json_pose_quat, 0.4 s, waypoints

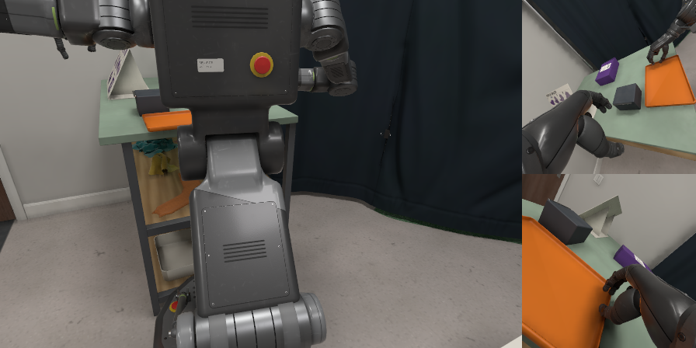R 426 -24 847, 36 15 -92, 85 35 39, 24, tips 15 27 125, 24 66 125, 7 67 125, -10 40 66, -22 39 60. L 387 409 1053, 13 -13 -98, -69 70 -18, 70, tips 15 -5 125, 24 -89 125, 6 -89 126, -10 -40 66, -21 -39 60. Base. Camera -722 87 1148, 87 -21 -44, -22 -98 2
{"right": {"position": [0.426, -0.024, 0.847], "rotation": [0.111, 0.546, 0.814, 0.166], "gripper": 0.024, "thumb": [0.015, 0.027, 0.125], "index": [0.024, 0.066, 0.125], "middle": [0.007, 0.067, 0.125], "ring": [-0.010, 0.040, 0.066], "little": [-0.022, 0.039, 0.060]}, "left": {"position": [0.387, 0.409, 1.053], "rotation": [0.035, -0.378, 0.921, -0.083], "gripper": 0.070, "thumb": [0.015, -0.005, 0.125], "index": [0.024, -0.089, 0.125], "middle": [0.006, -0.089, 0.126], "ring": [-0.010, -0.040, 0.066], "little": [-0.021, -0.039, 0.060]}, "base": [0.000, 0.000, 0.000]}

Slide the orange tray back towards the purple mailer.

{"right": {"position": [0.444, -0.098, 0.846], "rotation": [0.109, 0.534, 0.822, 0.167], "gripper": 0.025, "thumb": [0.013, 0.026, 0.125], "little": [-0.021, 0.039, 0.060]}, "left": {"position": [0.387, 0.409, 1.052], "little": [-0.021, -0.039, 0.059]}, "base": [0.000, 0.001, 0.000]}
